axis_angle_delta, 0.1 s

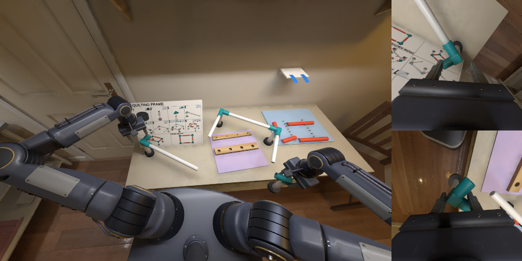R 261 -389 160, -1 0 -100, 91 42 -1, 50. L 388 349 195, 0 0 -100, -56 83 0, 66. Base. Camera 44 8 780, 58 7 -81, 11 -99 0

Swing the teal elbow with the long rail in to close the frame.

right position: 0.2 0.5 -0.3; rotation: -0.72 0.58 -0.37 0.1; gripper: 4.0
left position: 0.5 -0.5 -0.3; rotation: 0.00 0.01 -1.00 7.0
base: 0.0 0.0 0.0
